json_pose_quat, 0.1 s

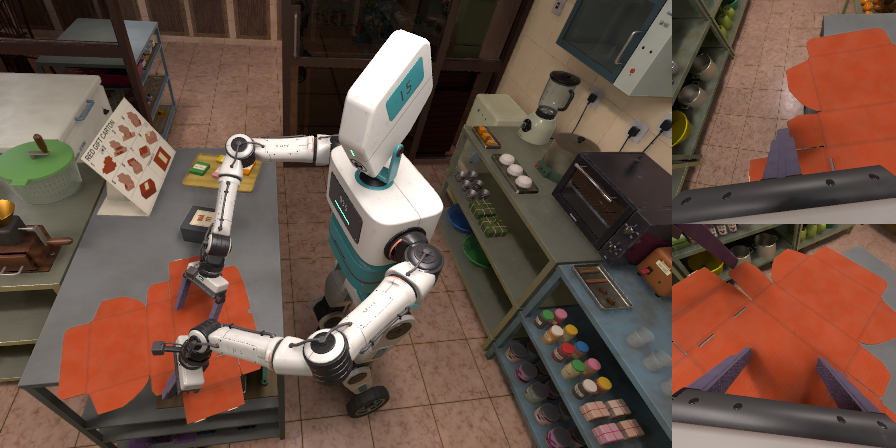R 589 -34 19, 45 27 -85, 52 -86 0, 120. L 676 183 45, 50 0 -87, -1 -100 -1, 0. Base. Camera 502 643 1073, -33 -62 -71, -92 38 9
{"right": {"position": [0.589, -0.034, 0.019], "rotation": [0.073, -0.927, -0.258, -0.261], "gripper": 0.120}, "left": {"position": [0.676, 0.183, 0.045], "rotation": [0.004, -0.966, 0.007, -0.259], "gripper": 0.000}, "base": [0.000, 0.000, 0.000]}

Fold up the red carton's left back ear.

{"right": {"position": [0.585, -0.036, 0.002], "rotation": [0.071, -0.931, -0.258, -0.249]}, "left": {"position": [0.677, 0.161, 0.064], "rotation": [-0.004, -0.966, 0.009, -0.258]}}
